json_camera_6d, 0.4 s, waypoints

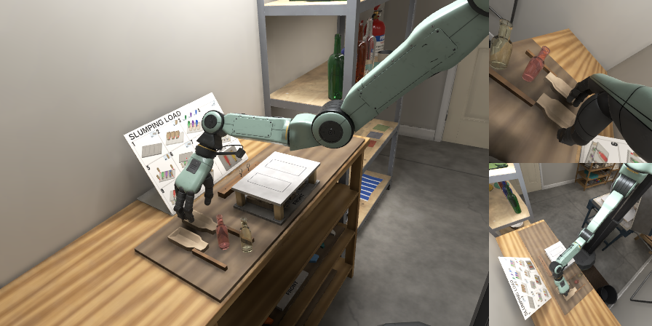R -141 137 1051, -1 82 57, -60 46 -66, 65, tips 19 14 148, 31 98 150, 8 98 150, -14 48 80. Base. Camera 697, -10 -86 -50
{"arm": {"position": [-0.141, 0.137, 1.051], "rotation": [0.803, 0.347, -0.485, -0.596, 0.456, -0.661], "gripper": 0.065, "thumb": [0.019, 0.014, 0.148], "index": [0.031, 0.098, 0.150], "middle": [0.008, 0.098, 0.150], "ring": [-0.014, 0.048, 0.080]}, "base": [0.000, 0.000, 0.000]}

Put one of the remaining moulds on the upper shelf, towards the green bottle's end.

{"arm": {"position": [-0.142, 0.168, 1.064], "rotation": [0.783, 0.367, -0.502, -0.622, 0.443, -0.646], "gripper": 0.064, "thumb": [0.019, 0.014, 0.148], "index": [0.031, 0.098, 0.150], "middle": [0.008, 0.098, 0.150], "ring": [-0.014, 0.048, 0.080]}, "base": [0.000, 0.000, 0.000]}
